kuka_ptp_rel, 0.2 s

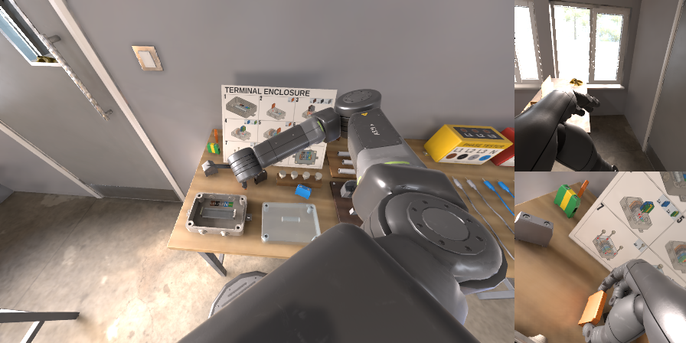R joints 84 47 -106 125 40 -92 117, 406 -211 39, -1 0 -100, 84 -54 0, 31, tips 15 15 124, 15 78 125, 6 44 74, -10 40 66, -21 39 60. L joints 77 122 -31 139 75 -71 102, 294 445 448, 74 -9 -66, -40 -86 -33, 96, tips 15 12 123, 21 -106 124, 4 -106 125, -13 -107 122, -28 -104 102. Torso joints 349. Base. Head -32 50. Camera 58 -40 555, 53 -34 -78, -54 -84 1

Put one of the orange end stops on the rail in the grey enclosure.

R: GRIP(13.7)
R: SET_thumb({thumb_x 0.9, thumb_y 8.8, thumb_z -0.9})
R: SET_index({index_x 0.9, index_y -6.9, index_z -0.9})
R: SET_middle({middle_x 0.0, middle_y -0.1, middle_z -1.5})
R: SET_ring({ring_x 0.1, ring_y -0.5, ring_z -1.8})
R: SET_little({little_x -0.2, little_y 0.0, little_z -2.1})
